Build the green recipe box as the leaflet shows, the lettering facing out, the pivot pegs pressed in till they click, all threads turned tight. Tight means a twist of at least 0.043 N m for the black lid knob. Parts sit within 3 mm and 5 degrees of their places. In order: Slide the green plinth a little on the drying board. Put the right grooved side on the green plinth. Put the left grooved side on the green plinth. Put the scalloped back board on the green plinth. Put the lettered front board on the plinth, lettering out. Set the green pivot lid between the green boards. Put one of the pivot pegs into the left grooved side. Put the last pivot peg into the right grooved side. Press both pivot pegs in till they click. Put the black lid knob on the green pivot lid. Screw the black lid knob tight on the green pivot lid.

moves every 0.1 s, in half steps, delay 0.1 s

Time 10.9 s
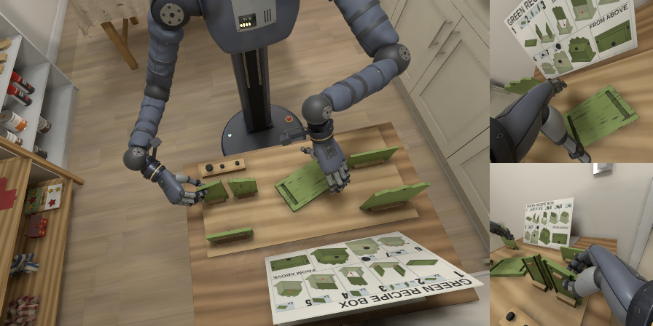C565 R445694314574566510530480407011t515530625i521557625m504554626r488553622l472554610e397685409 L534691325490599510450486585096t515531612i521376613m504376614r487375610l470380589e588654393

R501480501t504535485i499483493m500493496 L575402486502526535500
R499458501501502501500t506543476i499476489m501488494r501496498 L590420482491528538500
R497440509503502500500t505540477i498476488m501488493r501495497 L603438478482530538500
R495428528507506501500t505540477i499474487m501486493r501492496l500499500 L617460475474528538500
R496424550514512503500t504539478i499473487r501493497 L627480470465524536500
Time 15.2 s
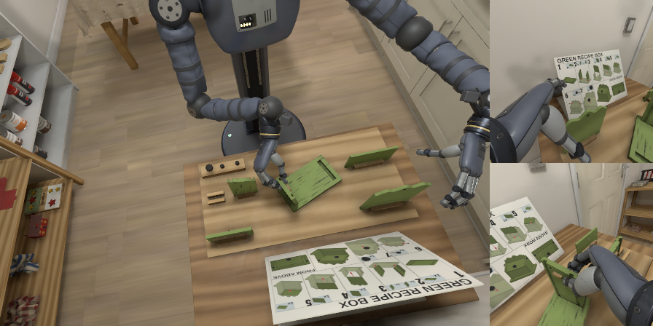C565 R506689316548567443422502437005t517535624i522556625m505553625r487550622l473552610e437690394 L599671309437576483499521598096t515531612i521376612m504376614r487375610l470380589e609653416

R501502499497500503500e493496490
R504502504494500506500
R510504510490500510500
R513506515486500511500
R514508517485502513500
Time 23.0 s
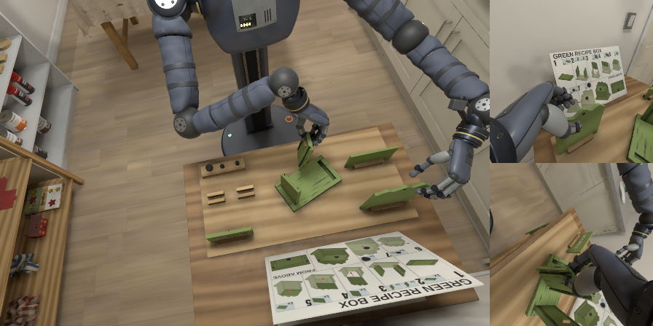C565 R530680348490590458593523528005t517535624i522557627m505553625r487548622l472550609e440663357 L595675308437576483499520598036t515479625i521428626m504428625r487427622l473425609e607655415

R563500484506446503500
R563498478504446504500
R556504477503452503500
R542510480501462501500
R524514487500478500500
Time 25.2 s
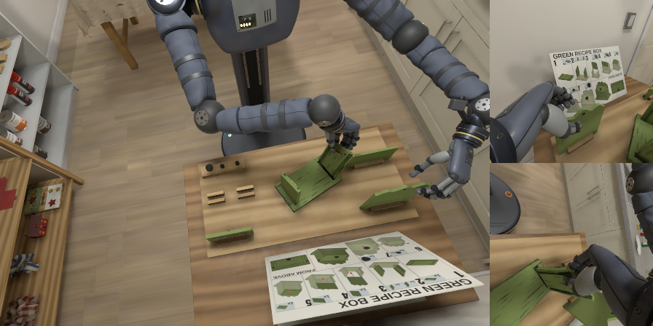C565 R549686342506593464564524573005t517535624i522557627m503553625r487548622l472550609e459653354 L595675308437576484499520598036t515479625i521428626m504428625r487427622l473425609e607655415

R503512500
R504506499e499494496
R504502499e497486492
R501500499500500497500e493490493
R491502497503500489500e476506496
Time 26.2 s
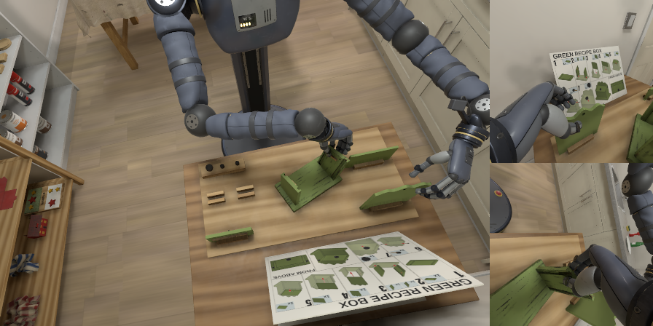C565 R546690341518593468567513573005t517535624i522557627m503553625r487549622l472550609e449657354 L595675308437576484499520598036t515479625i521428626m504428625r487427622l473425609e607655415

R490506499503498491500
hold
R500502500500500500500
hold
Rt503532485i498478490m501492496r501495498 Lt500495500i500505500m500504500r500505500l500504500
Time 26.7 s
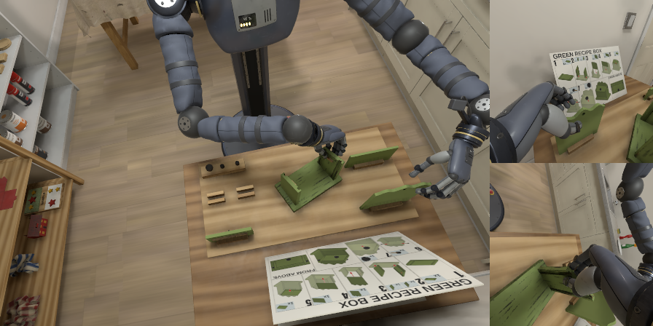C565 R544691341525592470567506574005t517535624i522557627m503553625r487549622l472550609e444660356 L595675308437576484499520598036t515479625i521428626m504428625r487427622l473425609e607655415

Rt501511497i499492498m500497499r500498499 L496504499t500494500i500506500m500505500l500505500
R500502500500502500500t500499500i501501500m500501500r500501500l500501500 L491510497i500506500m500505500r500506500l500505500
Rt500498500i501502500m500502500r500502500l500503500 L486518497t500495500i500506500m500505500r500506500l500505500
R500502500500500500500t500498499i501503499m500504499r500504500l500504500 L482522496t500495500i500506500m500505500r500506500l500505500
R499494501500498500500t500497500i500504500m500504500r500505500l500505500 L479526493t500495500i500506500m500505500r500506500l500505500
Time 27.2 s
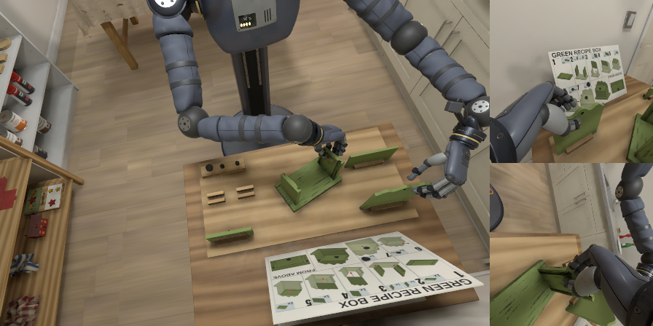C565 R544691341524592469568506573009t517532624i521559627m502554625r487550622l472552609e444661356 L593677308437576483499520598023t515473625i521435626m504434625r487434622l472431609e606656415

R496486504t499490500i500512499m501513500r500516500l500514500 L479526493t500495500i500506500m500505500r500506500l500505500
R490470507500500500500m501514500l500517500 L482520496t500495500i500506500m500505500r500506500l500505500
R483458509500504500500t499495500m501510500r501509499 L486514497t500495500i500507500m500505500r500506500l500505500
R466452498503516500500t499499500i500502499r501507500l501507500 Lt500495500i500507500m500505500r500506500l500505500
R445454482507528499500m501501501 L497502500t499500500i500502499m500505500r500505500l500505500
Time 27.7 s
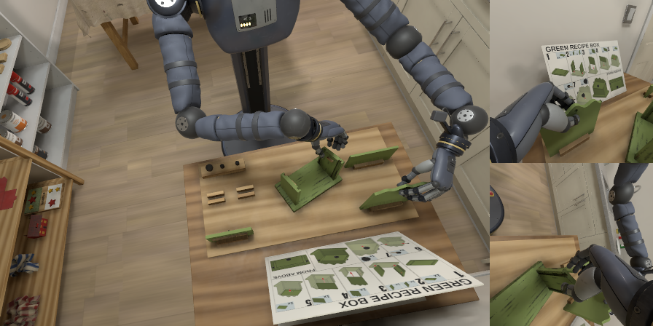C565 R542686342524592469568507573032t516523624i521571626m503569625r487566622l472570609e442659355 L588683306437576484499520598008t516466625i521443626m504442625r487444622l472439609e603659415

R425462463510540496500r500504500 Lm500505500l500505500
R412470447511550494500 Lt500489497i499510497m500502499r500505499l500508500
R409480439511556494500 Lt503471489i499518494m501504497
R410488437510556496500 Lt506458477i498526488m501508494
R413498434511556497500 L500496500t506455473i497529485m501510494r501506497
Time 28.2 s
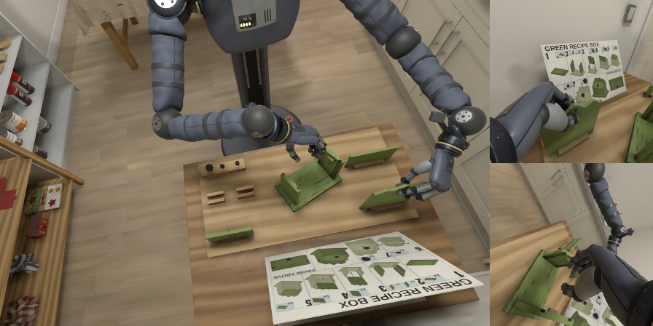C565 R521677331516594469591498541033t515523624i521571625m504570626r487571621l473572609e423659355 L588684306437576484499520598003t516464625i522445627m504447625r487451622l472449610e603659415

R416506432511556497500 L500488500i496530485l501501500
R420512433510554496500 L500468500t505457474i497531484r502507497
R426516436510552496500 L496448501
R427520434510552496500 L483430509500496500500t504457474e526478514
R429522433510554496500 L468424516503490500500
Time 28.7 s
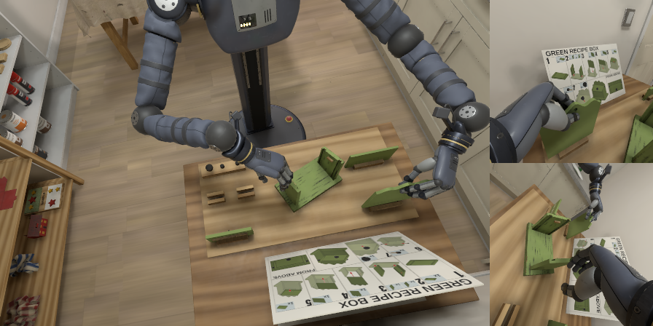C565 R499678313505597474599493491033t515523624i521571625m504570626r487571621l473572609e407660361 L587677306437576483499521598001t517462624i521445627m506448624r488453621l473451609e605657415

R430526434510556496500 L448418519504486501500
R431526436510556496500 L432416521504482501500
R436526437510556496500 L421414518504480501500
R440524438510556496500 L415414515504478501500
R444524443510554496500 L412422512504478501500
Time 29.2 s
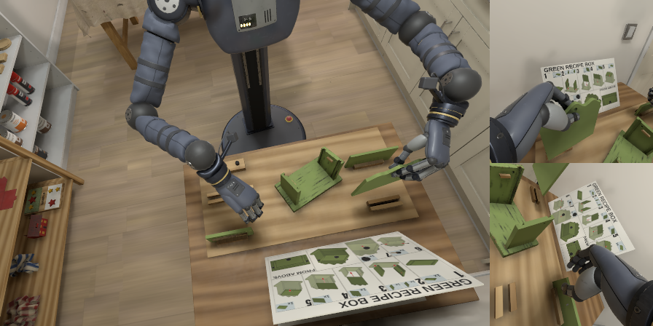C565 R479685296498599484581492441033t515523624i521571625m504570626r487571621l473572609e401662365 L573656310440577477485517597001t517462624i521445627m506448624r488453621l473451609e611651419

R449520450510554496500 L410432512503480503500
R457522458510548496500 L398446512503480503500
R467524468508538497500 L391460514504478501500
R480526480504524499500 L401482512504480501500
R491522492500512500500 L422500511504486501500
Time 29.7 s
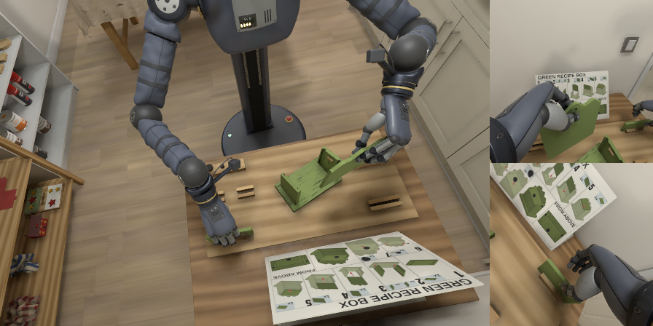C565 R467692283498600495546496411033t515523624i521571625m504570626r487571621l473572609e404663365 L547639314445577468466514593001t517462624i521445627m506448624r488453621l473451609e606649408

R499516499 L453512508501492501500
L480514503
L496510501501500501500m499509496
L499502501
hold
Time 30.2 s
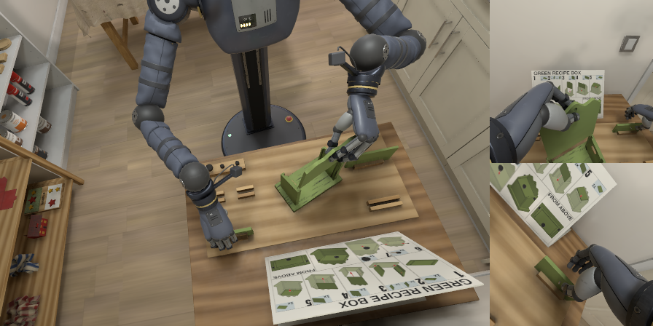C565 R465695282498600495541497409033t515523624i521571625m504570626r487571621l473572609e405665366 L535641315447577465459513590001t517462624i521445627m505448624r488453621l473451609e600652402

hold
hold
hold
Lt505458475m501508496r501507496
R500500500 L500500500t504458475
hold
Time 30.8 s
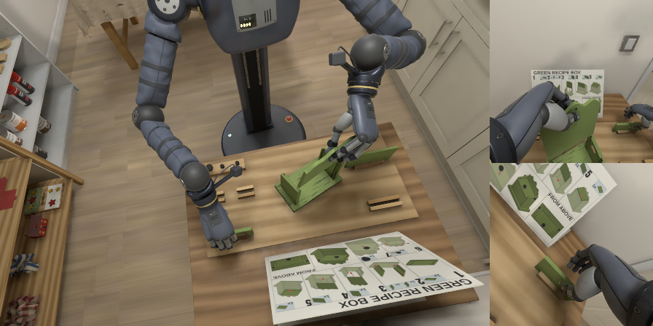C565 R466695282497600495541497409033t515523624i521571625m504570626r487571621l473572609e405665366 L535641315447577465459512590001t517462624i521445627m504448624r487453621l473451609e600652402

Lt503457475r502506497
Lt502457475
Lt502457474
hold
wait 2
L501510501503500500500
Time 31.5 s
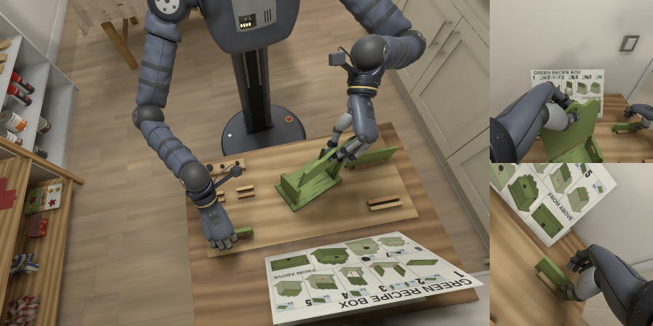C565 R465695282497600495541497409033t515523624i521571625m504570626r487571621l473572609e405665366 L535641315447577465459512590001t516462624i521445627m504448624r487453621l473451609e600652402

L504520501504500501500
L504522501
L503516500
L500510500
L500508497
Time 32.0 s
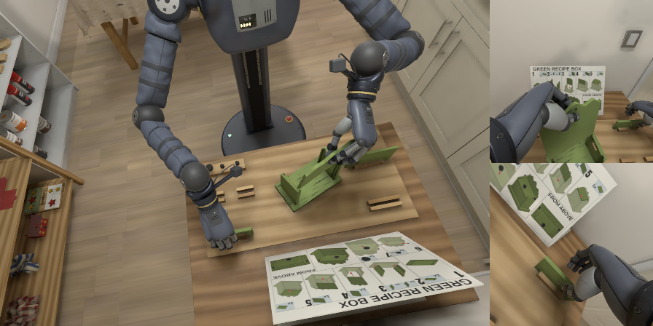C565 R466695282497600495541497409033t515523624i521571625m504570626r487571621l473572609e405665366 L536646315446577467459510591001t516462624i521445627m504448624r487453621l473451609e600653403

L500504494
L500504494
L500506497
L501508501499502501500
L500506503499504501500
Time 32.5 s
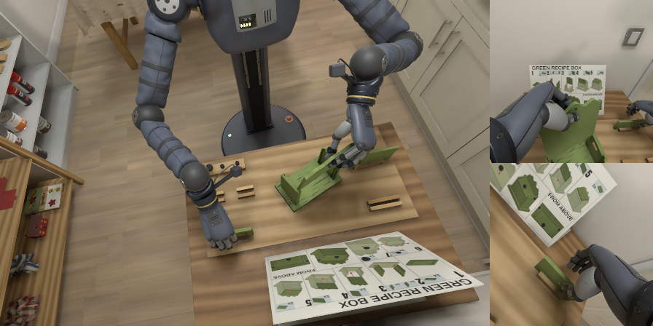C565 R465695282497600495541497409033t515523624i521571625m504570626r487571621l473572609e405665366 L536648314446577467459510591001t516462624i521445627m504448624r487453621l473451609e599654404

L501504504497506500500
L499504510491504497500
L496504518487502496500
L495504520487500496500
L496502516490500496500
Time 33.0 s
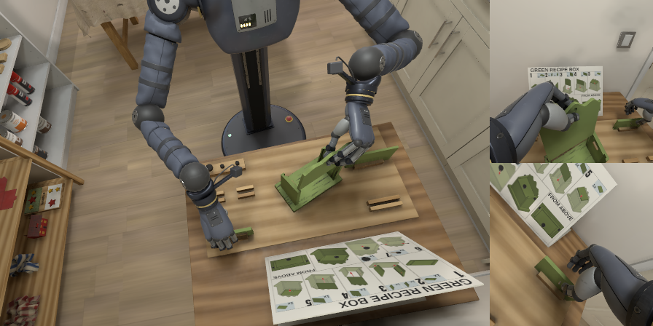C565 R465695282497600495541497409033t515523624i521571625m504570626r487571621l473572609e405665366 L535649317446576463462517591001t516462624i521445627m504448624r487453621l473451609e601656407

L497500509
hold
hold
hold
L499508504497500500500
L499520507494500500500
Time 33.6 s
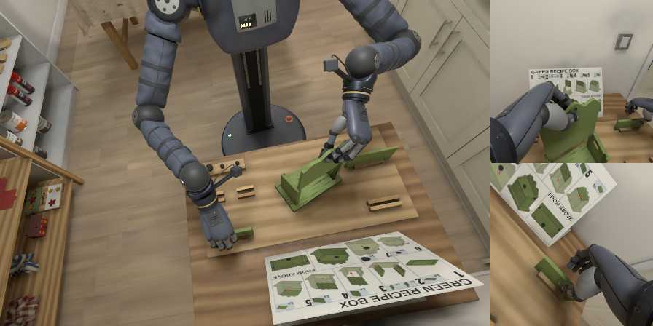C565 R465695282497600495541497409033t515523624i521571625m504570626r487571621l473572609e405665366 L535649318447575461463521590001t516462624i521445627m504448624r487453621l473451609e601658410

L499534507494498500500
L499546507496498499500
L499558504e500522531
L500566503
L501570501
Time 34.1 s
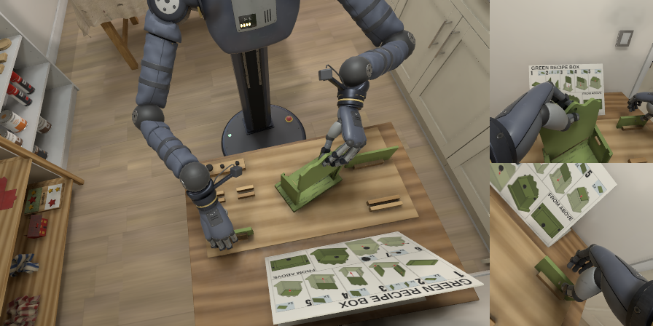C565 R465695282497600495541497409033t515523624i521571625m504570626r487571621l473572609e405665366 L534658319448574458462524589001t516462624i521445627m504448624r487453621l473451609e601663416

L500572500
L499566501
L499554501
L500534500
L500518500
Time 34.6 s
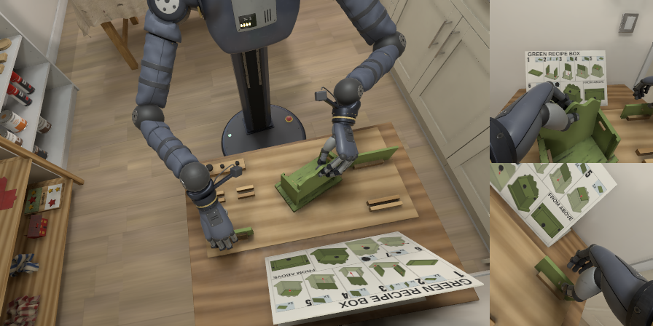C565 R465695282497600495541497409033t515523624i521571625m504570626r487571621l473572609e405665366 L534677319448574458462524589001t516462624i521445627m504448624r487453621l473451609e598670423

hold
L500502500500500500500
hold
hold
L500502500500502500500t503466483i498524489m501506497r501505498
Lt501488496i499509497m500502499r500502499
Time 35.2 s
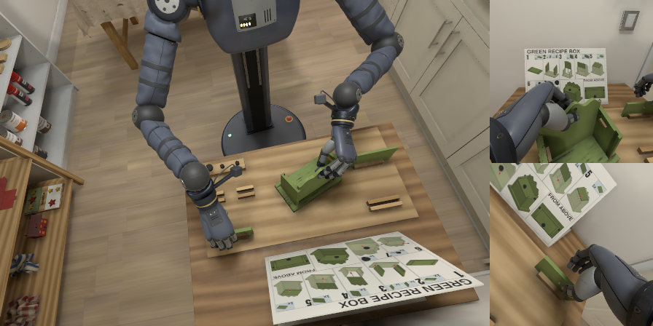C565 R465695282497600495541496409033t515523624i521571625m504570626r487571621l473572609e405665366 L534679319448574457462525589001t517462624i521444627m504448624r487453621l473451609e598671424

Lt500501500i500499500m500499500r500499500l500499500
L500502500t499502500i500498500m500498500r500497500l500497500
L504496504t499503500i500497500m500497500r500496500l500496500
L509488508500498500500t499503500i500497500m500496500r500496500l500495500
L517474514t499510499i499487498m500488500r500487500l499485501
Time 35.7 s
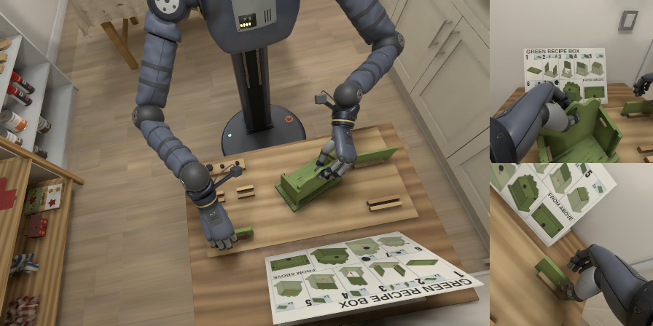C565 R465695282498600495541497409033t515523624i521571625m504570626r487571621l473572609e405665366 L535679320447574458463525590007t517466625i521441627m504446625r487450621l473449609e599670425

L527464521500500500500t499511499i500487498m500486500r500483501l500481500e534470511
L540458531501504496500t499508500i500491499m500489501r501487500
L551460539504510493500i500498500r501491500l501492499
L567474549506518489500
L580496556505524483500m500499500r500497500
